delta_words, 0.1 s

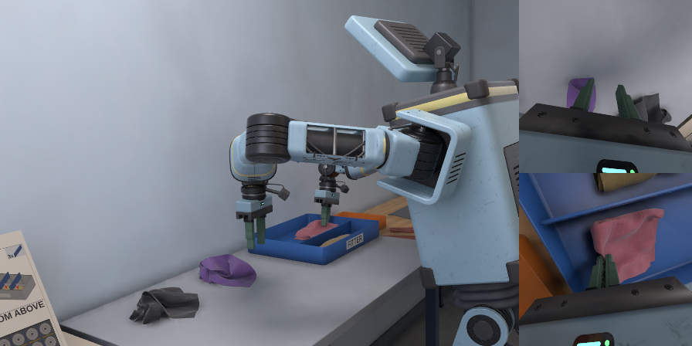R 223 489 2044, -14 97 -20, -58 -24 -78, 3. L -28 391 1452, -1 100 1, -53 0 -85, 40. Base. Camera 534, -1 14 99, 100 5 0

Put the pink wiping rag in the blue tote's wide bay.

R right 2 down 3 away 4 tipaway 1 cw 1 tipright 1 open 1 L right 0 B500500500
